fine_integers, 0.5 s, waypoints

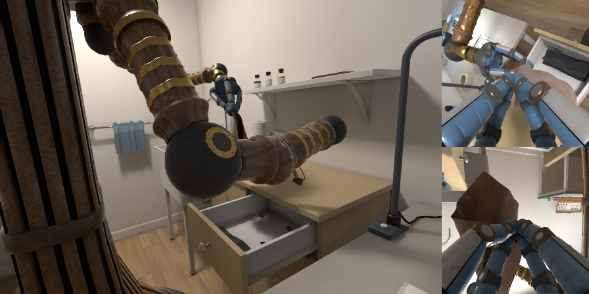R 455 -169 297, -29 87 -40, -74 6 66, 2, tips 0 -9 181, 11 2 184, 1 12 181, -12 -2 183. L 469 -49 479, -27 -75 -60, -93 36 -3, 0, tips 0 7 182, 11 -3 184, 1 -13 184, -12 0 182. Base. Camera 0 -781 494, 48 86 -18, 86 -50 -7
45507,-16947,29695,-12563,21017,15600,176,0,-941,18079,1083,214,18352,100,1195,18123,-1187,-195,18346,46884,-4907,47944,12873,-19168,6751,0,0,651,18176,1107,-276,18414,142,-1306,18384,-1209,-34,18213,0,0,0

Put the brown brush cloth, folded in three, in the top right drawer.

45573,-17716,31354,-12728,22447,14006,0,0,737,17079,-1649,-6,16782,-24,-1202,16653,1511,-4,16698,46775,-2253,46823,14014,-16712,6647,0,0,-1067,17220,-1782,23,16815,-5,1519,16723,1313,12,16632,3,-2,0
